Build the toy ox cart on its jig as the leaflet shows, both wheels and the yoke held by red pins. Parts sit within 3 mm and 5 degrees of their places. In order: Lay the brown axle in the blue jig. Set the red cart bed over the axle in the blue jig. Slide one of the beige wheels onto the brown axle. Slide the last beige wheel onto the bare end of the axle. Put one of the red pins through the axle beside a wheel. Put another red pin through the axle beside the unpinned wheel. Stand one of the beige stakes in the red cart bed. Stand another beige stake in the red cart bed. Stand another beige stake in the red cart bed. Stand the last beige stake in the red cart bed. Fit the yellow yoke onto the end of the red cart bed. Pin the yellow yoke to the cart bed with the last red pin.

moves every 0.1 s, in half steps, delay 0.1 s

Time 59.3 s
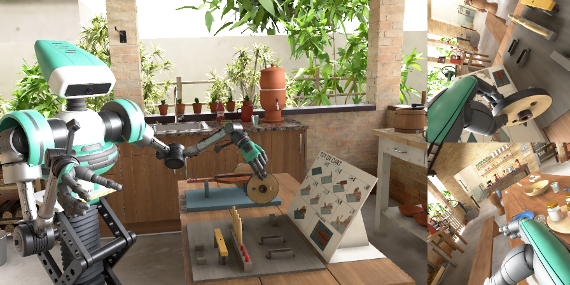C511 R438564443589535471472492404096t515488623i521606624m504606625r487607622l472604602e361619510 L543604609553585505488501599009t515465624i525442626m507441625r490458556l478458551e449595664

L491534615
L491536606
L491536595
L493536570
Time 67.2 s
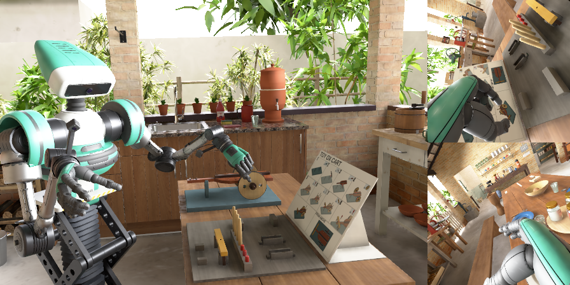C511 R438564443589535471472492404096t515488623i521606624m504606625r487607622l472604602e361620510 L526605595550585517463503593011t516471623i516435625m506457573r490460565l479461559e443601664

L461496386499474498500t501491498i501510498m500500498r500500498l500499498e542524421
L460496387499472498500t500501500i499500500m500500501r500500501l500500501e540524406
L461494386499470498500t500495499i500505499m500500499r500500499l500500499
L463496385499468498500t499505502i499495502m500500502r500500501l500500502
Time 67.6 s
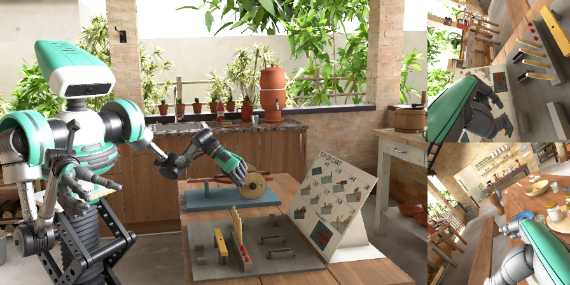C511 R438564443589535471472492404096t515488623i521606624m504606625r487607622l472604602e361619510 L518604573547585526446504584006t516468623i516439624m506456573r490460565l479461559e451605646

L463500385500466500500
L465502384500464500500r500500501
L470508385499462498500
L477520386501462497500
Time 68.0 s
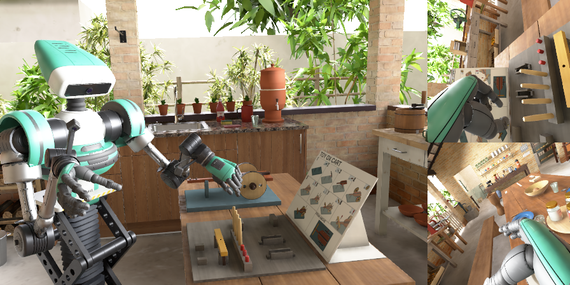C511 R438564443589535471472492404096t515488623i521606624m504606625r487607622l472604602e361619510 L512604550539585536427504568010t515471625i515436626m506457574r490460566l478461560e455606619

L487530390501462497500
L504548403499466498500
L519566418499472498500
L531582441499478498500
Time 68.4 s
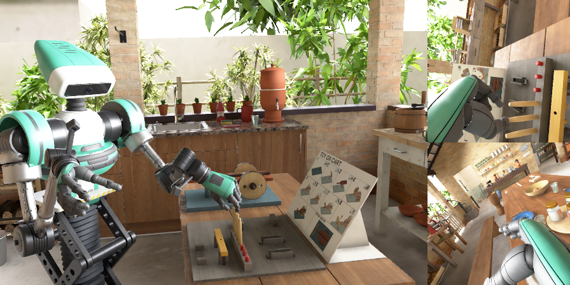C511 R438564443589535471472492404096t515488623i521606624m504606625r487607622l472604602e361619510 L511613530530584545413505548010t515471625i515436626m506457574r490460566l478461560e453602597

L537586460499484498500
L532578479
L522564490498496501500
L510538498
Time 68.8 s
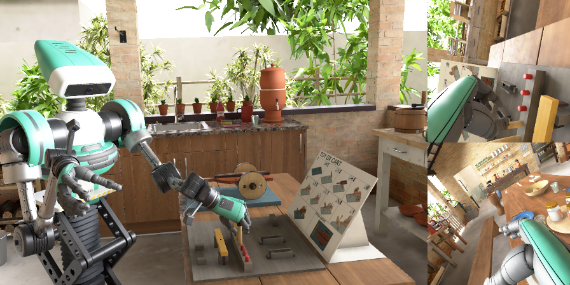C511 R438564443589535471472492404096t515488623i521606624m504606625r487607622l472604602e361619510 L517628524526584548409505541010t515471625i515436626m506457574r490460566l478461560e451599590

hold
hold
hold
L501500502
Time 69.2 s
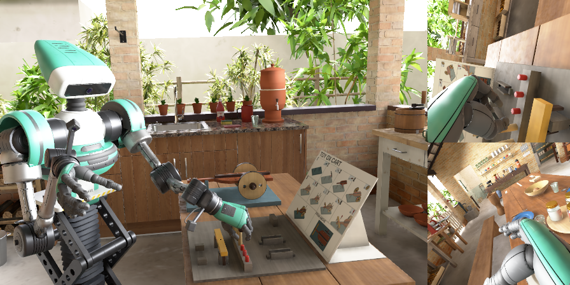C511 R438564443589535471472492404096t515488623i521606624m504606625r487607622l472604602e361619510 L517630524526584547409505541010t515471625i515436626m506457574r490460566l478461560e451600590

hold
L501500502
L501500502
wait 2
L498514501499500498500
L498528501
L496536502
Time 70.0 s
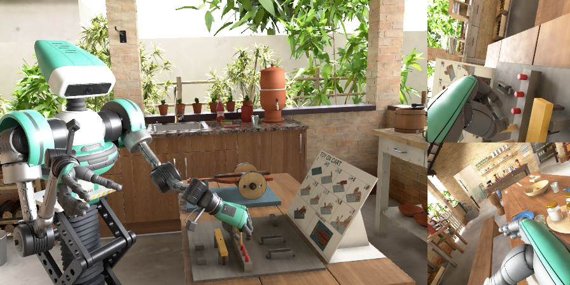C511 R438564443589535471472492404096t515488623i521606624m504606625r487607622l472604602e361619510 L517632524526584547409506541010t515471625i515436626m506457574r490460566l478461560e450600591

L497530499
L497522499
L500512500
hold
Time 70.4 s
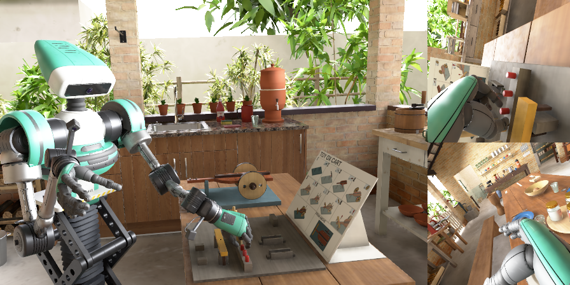C511 R438564443589535471472492404096t515488623i521606624m504606625r487607622l472604602e361619510 L517637524527584547409506541010t515471625i515436626m506457574r490460566l478461560e449601591

hold
hold
Lt500494500i500506500
hold
Lt500494500i500507500
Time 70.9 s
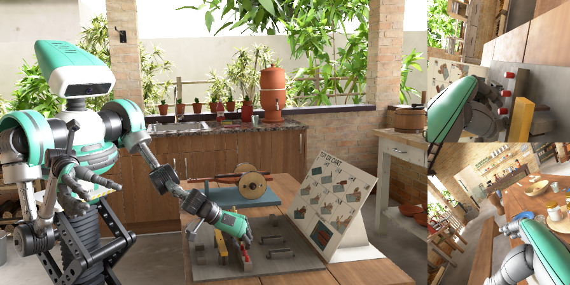C511 R438564443589535471472492404096t515488623i521606624m504606625r487607622l472604602e361619510 L517638524527584547409506541005t515468625i515440626m506457574r490460566l478461560e449601591

Lt500495500i501507500
Lt500499499i500503499
Lt500495498i501507497m500500499r500500499l501500499
Lt501491497i502510496m500500497r500500497l501500497
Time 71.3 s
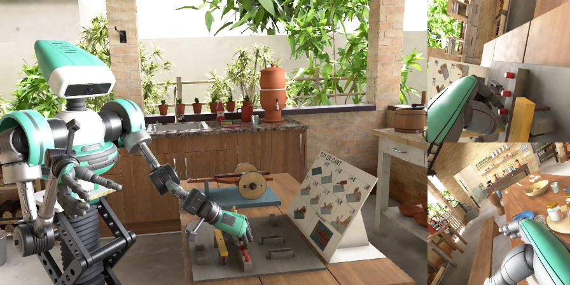C511 R438564443589535471472492404096t515488623i521606624m504606625r487607622l472604602e361619510 L517637524527584547409506541002t515466625i516442626m506457574r490460566l479461560e449601591

hold
Lm500500497r500500497
Lm500500497r500500497l501500497
Lt501493498i501508498m500500497
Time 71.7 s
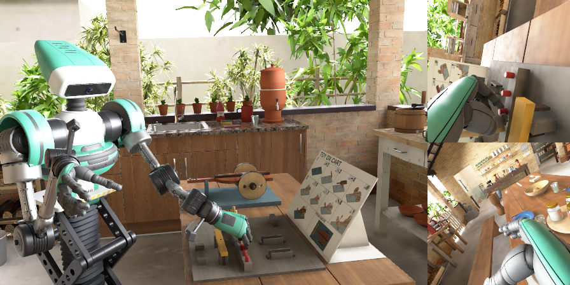C511 R438564443589535471472492404096t515488623i521606624m504606625r487607622l472604602e361619510 L517638524527584547409506541001t515465624i516443626m506456570r490460562l479461557e449601591

Li501508497m500500497r500500497
Lm500500497r500500497l500500498
Lm500500497
hold
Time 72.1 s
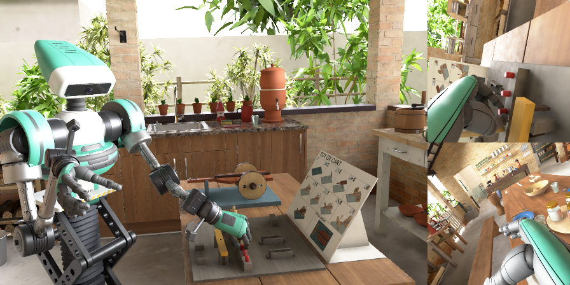C511 R438564443589535471472492404096t515488623i521606624m504606625r487607622l472604602e361619510 L517638524527584547409506541001t515465624i516443626m506456567r490460559l479460554e449601591

L497498499m500499497r500499499l500499499
Lt501495499i501505499m500499499r500498499
Lt501496499m500500501r500498500l500499500
Lr500499501l500500501
Lm500501502r500500502
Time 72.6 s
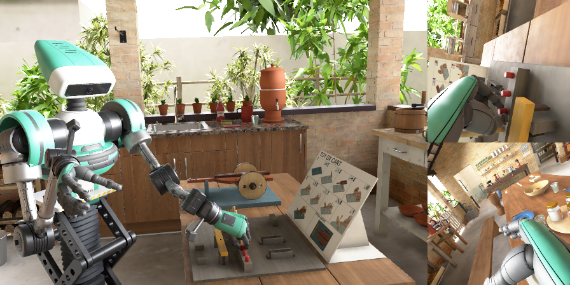C511 R438564443589535471472492404096t515488623i521606624m504606625r487607622l472604602e361619510 L517637524527584547409506541002t515465624i516442626m506456566r490458558l479459553e449601591

hold
L499496498
L499482498
L500466500
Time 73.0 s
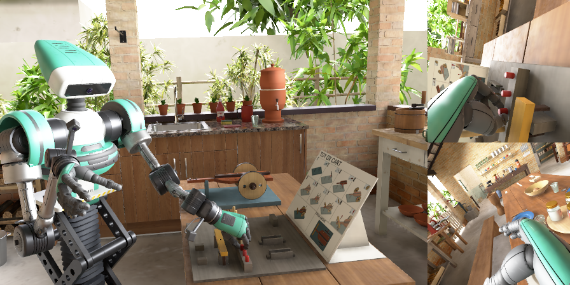C511 R438564443589535471472492404096t515488623i521606624m504606625r487607622l472604602e361620510 L517637524527584547409506541001t515465624i516442626m506456567r490459560l478460554e449601590

L498454501t501495499i501507498
L503450501
L514440498
L529430501500498500500t500494498r500500499
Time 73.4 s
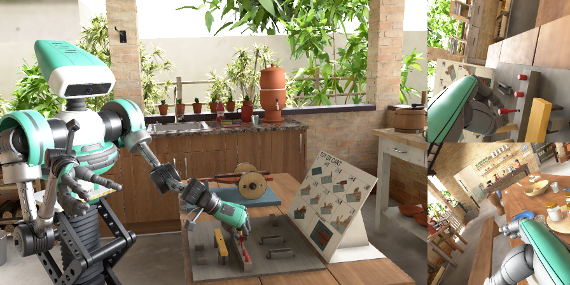C511 R438564443589535471472492404096t515488623i521606624m504606625r487607622l472604602e361619510 L518627524527584547409506541001t516466625i516443626m506456567r490459560l478460554e451599590

L546422511500494500500e534462492
L558420527500492500500
L562422552500490500500
L556430569500488500500
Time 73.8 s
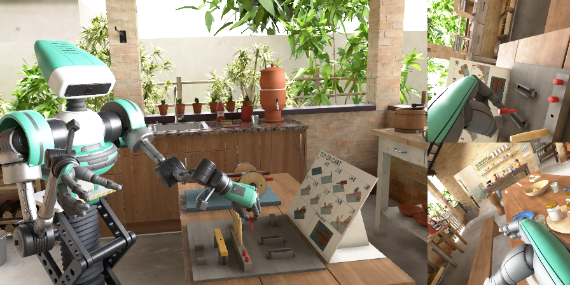C511 R438564443589535471472492404096t515488623i521606624m504606625r487607622l472604602e361620510 L528611529524585548407506537001t515465624i516443626m506456567r490459559l478460554e458592589

L547444589500486500500
L539452596500484500500
L530464605502484499500
L525468607502484499500t501494498m500500499
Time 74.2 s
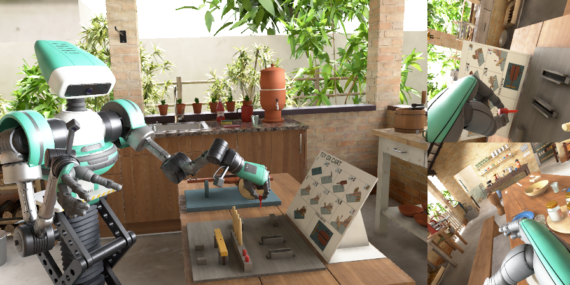C511 R438564443589535471472492404096t515488623i521606624m504606625r487607622l472604602e361620510 L536601548520585550404506527001t515465624i516443626m506456567r490459559l478460554e463592599

L520478611502484499500t501493498i501507497
L517482610500486500500t501492498i501508497m500499498r499499499l500499499
L512488613501486502500t501491498i501509497m500499498r499499498l500499498
L510488613501486502500t501492498i501507498m500499498e506510574
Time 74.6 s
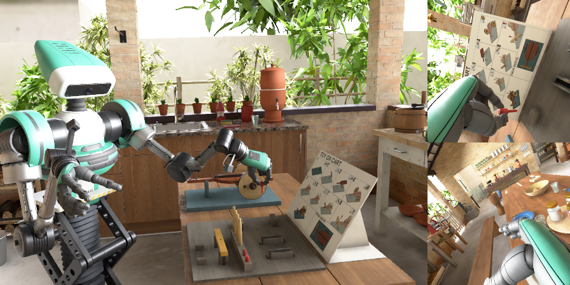C511 R438564443589535471472492404096t515488623i521606624m504606625r487607622l472604602e361620510 L539597570515585551402506517001t515465624i516443626m506455565r490458558l478459553e465596612

L508492614503488501500t501495499i501505499
L505496613503488501500t501496499m500501501r500500501l501501501
L504502614501490502500m500501502r500501502l501501502
L504504614500490500500t500496499i500505498m500501503
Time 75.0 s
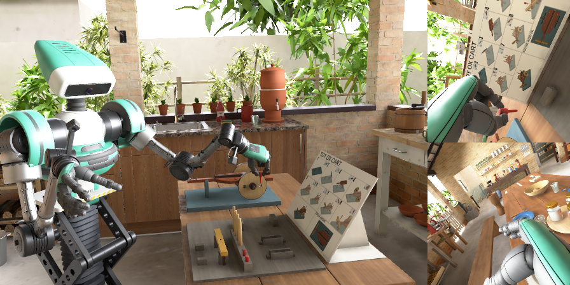C511 R438564443589535471472492404096t515488623i521606624m504606625r487607622l472604602e361620510 L540597593510584553401506509001t516465625i516442626m506456565r490458558l478460553e464598627

L502508615500490500500
L499510614500490500500
L498514612501492502500
L498518612503494501500
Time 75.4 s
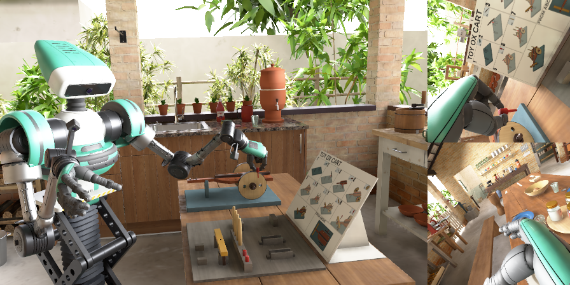C511 R438564443589535471472492404096t515488623i521606624m504606625r487607622l472604602e361620510 L540599616507585553400506503001t515466625i516442626m506456567r490459559l479460554e459600642

L498526612502494499500
L497532608500496500500
L497542599
L497548584
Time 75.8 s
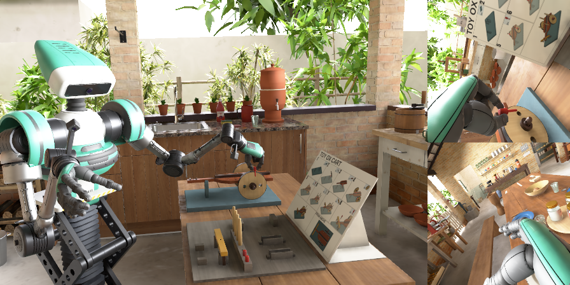C511 R438564443589535471472492404096t515488623i521606624m504606625r487607622l472604602e361620510 L539605637505584553400506501001t515466625i516442626m506456567r490459559l479460554e450602655

L498552560502498499500t501494498i501506498r500500501l500500501
L497546534i501507498
L499530513t501495499i501505499
L499512503t500496499
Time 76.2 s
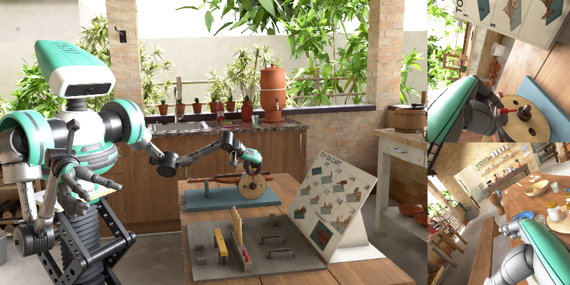C511 R438564443589535471472492404096t515488623i521606624m504606625r487607622l472604602e361620510 L539614646505584554400506500001t516465624i516442626m506456567r490459560l478460555e443604659

L500500500500500500500
hold
hold
L501506497499500503500
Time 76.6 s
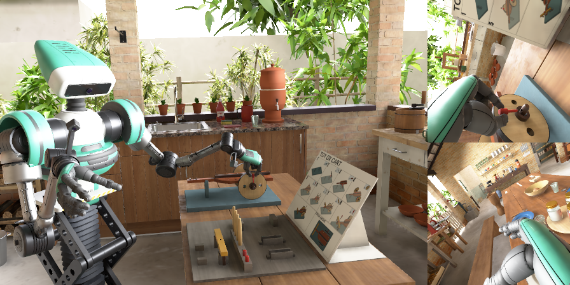C511 R438564443589535471472492404096t515488623i521606624m504606625r487607622l472604602e361620510 L539614646505584554400506500002t515466625i516443626m506456567r490459560l478460555e443604659

L501512497
L499516498
L499516498
L500518500498498501500
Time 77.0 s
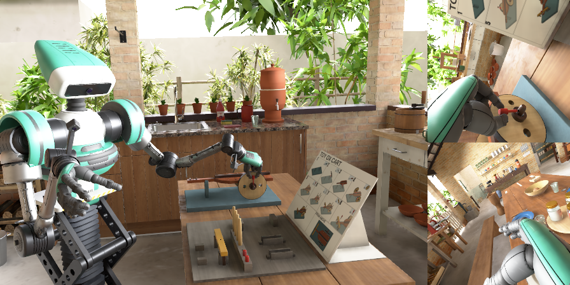C511 R438564443589535471472492404096t515488623i521606624m504606625r487607622l472604602e361620510 L539617645504584553400505500002t515466625i516443626m506456567r490459560l478460555e443605659

L498520501
L498520501
L500516500501502502500
L502510499
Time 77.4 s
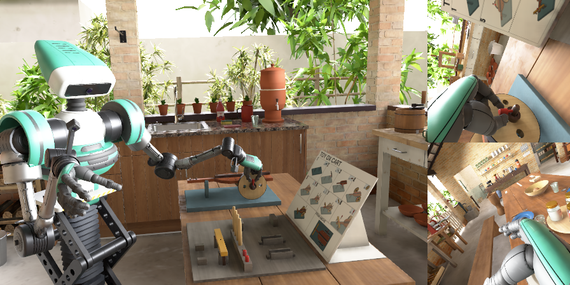C511 R438564443589535471472492404096t515488623i521606624m504606625r487607622l472604602e361620510 L539621645503585553400504500002t515466625i516443626m506456567r490459560l478460555e442606658

L502506499500500504500
hold
L500502500500500504500
L500502500500500504500
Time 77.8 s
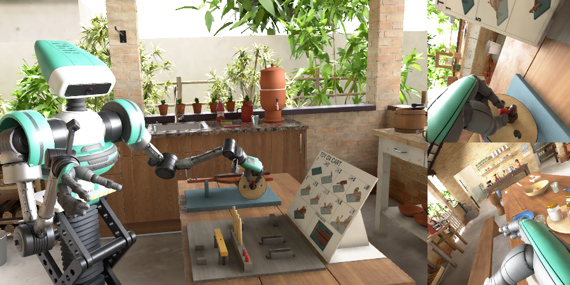C511 R438564443589535471472492404096t515488623i521606624m504606625r487607622l472604602e361620510 L539622645501585553400501500002t515466625i516443626m506456567r490459560l478460555e443605658

L501502502498500505500
L501504502498500505500
L500504500500500504500
L500504500500500504500
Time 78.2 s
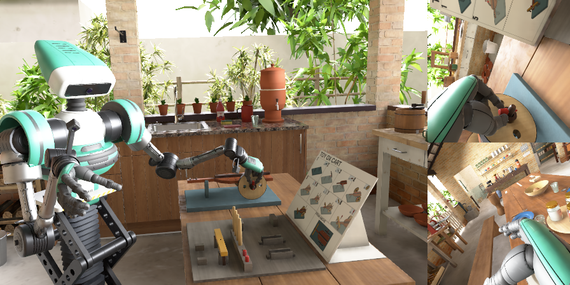C511 R438564443589535471472492404096t515488623i521606624m504606625r487607622l472604602e361620510 L539623645498585552400498500002t515466625i516442626m506456567r490459560l478460555e444605657

L500502500500500504500
hold
hold
hold
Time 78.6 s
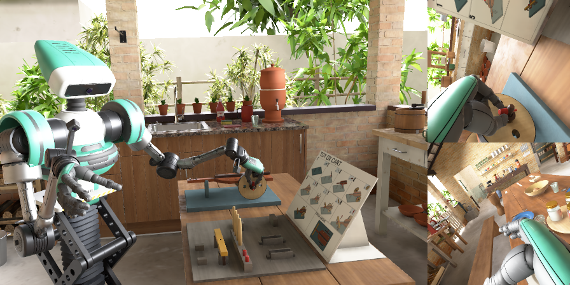C511 R438564443589535471472492404096t515488623i521606624m504606625r487607622l472604602e361620510 L539623645496585552400496500002t515466625i516442626m506456567r490459560l478460555e444605657

Lt500498499i500502499
Lt499500500i500501500
Lt500501500i500499500
Lt500502500i500498500
Lt500502500i500498500
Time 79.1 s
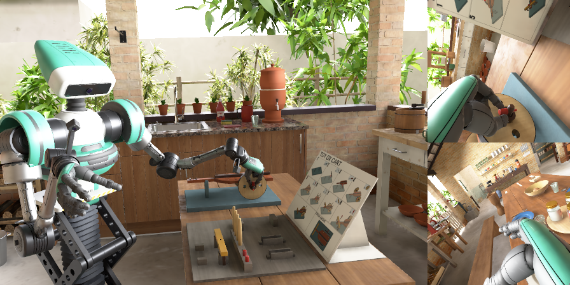C511 R438564443589535471472492404096t515488623i521606624m504606625r487607622l472604602e361620510 L539623645496585552400496500004t515467625i516441626m506456567r490459560l478460555e444605657

Lt500503500i499497500
Lt500504500i499494500m500500502r500500502l500500502
Lt500502500i499495500r500501503
Li500497500m500499503r500501504
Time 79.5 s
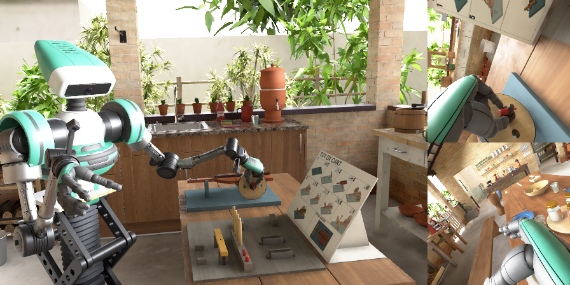C511 R438564443589535471472492404096t515488623i521606624m504606625r487607622l472604602e361620510 L539623645496585552400496500010t515471625i515436626m507456569r490459562l478460556e444605657

Lm500500502l501500502
Lm500500502r500500502
Lm500500502r500500502
Lm500500502l500500501
Lm500500502l500501501
hold
Lm500500502
L502498499l501500501
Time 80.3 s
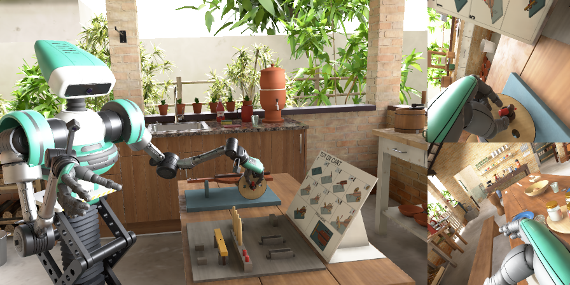C511 R438564443589535471472492404096t515488623i521606624m504606625r487607622l472604602e361620510 L539623645496585552400496500010t515471625i515435626m507456573r490460566l478461559e444605657

L504498498
L504498498
L504500500
hold
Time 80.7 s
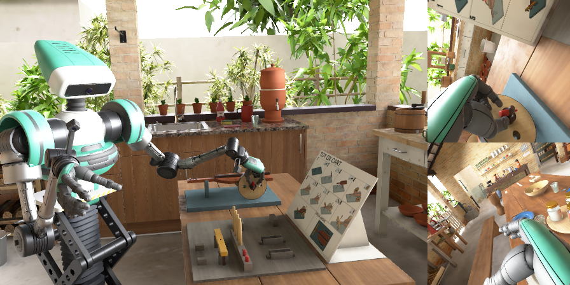C511 R438564443589535471472492404096t515488623i521606624m504606625r487607622l472604602e361620510 L540623645496585552400496500010t515471625i515436626m507456575r490460566l479461560e445605657

hold
hold
L493498499
L490496498
